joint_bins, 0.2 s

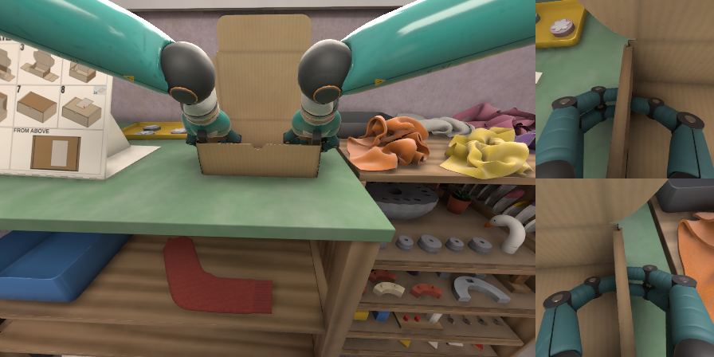R joints 90 39 -88 86 -146 68 1, 661 -105 878, 73 -13 -67, -12 -99 6, 5, tips 0 -15 128, 12 7 131, -12 7 131. L joints 94 43 -95 87 -144 61 -2, 669 128 878, 74 9 -67, 1 -99 -12, 5, tips 0 14 129, 12 -8 132, -12 -7 131. Torso joints 464. Base. Head 0 29. Camera 198 0 1040, 88 0 -48, 0 -100 0

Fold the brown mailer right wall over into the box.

129 126 129 114 132 117 118 0 128 128 128 128 128 128 128 128 128 129 120 130 111 133 123 121 0 128 128 128 128 128 128 128 128 128 128 128 128 128 128 128
